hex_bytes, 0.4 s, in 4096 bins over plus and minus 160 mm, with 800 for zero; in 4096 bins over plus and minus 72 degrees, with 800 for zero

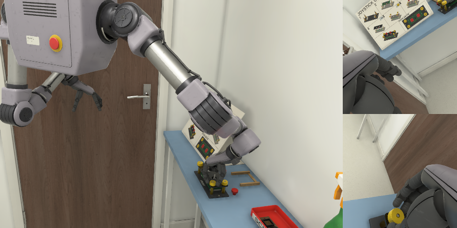R 199 618 976, 0 100 0, -85 0 52, 24, tips 15 27 124, 22 67 125, 5 65 125, -11 40 66, -27 38 59. L -373 465 1307, 0 100 0, -94 0 -34, 96, tips 15 12 123, 26 -105 124, 5 -106 125, -16 -106 122, -40 -102 103. Base. Camera 1484, 2 34 94, 100 -6 0

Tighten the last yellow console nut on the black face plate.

80080080080080088FF358007F98027F97BB8018007F27F9800800800800800800800800800800800800000800800800800800800800800800800800800800800800800800800
